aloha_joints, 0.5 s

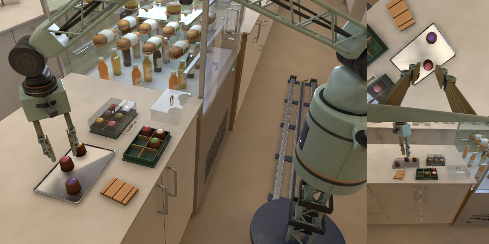R joints -30 60 64 0 56 72, 902 497 87, 0 0 -100, 68 73 0, 54. Torso joints 269. Base. Camera 282 1014 748, 27 -74 -61, -94 -35 1
[-0.518, 1.053, 1.109, 0.000, 0.977, 1.263, 0.31, 0.269, 0.000, 0.000, 0.000]

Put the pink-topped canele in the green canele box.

[-0.518, 1.079, 1.115, 0.001, 0.945, 1.263, 0.31, 0.269, 0.000, 0.000, 0.000]
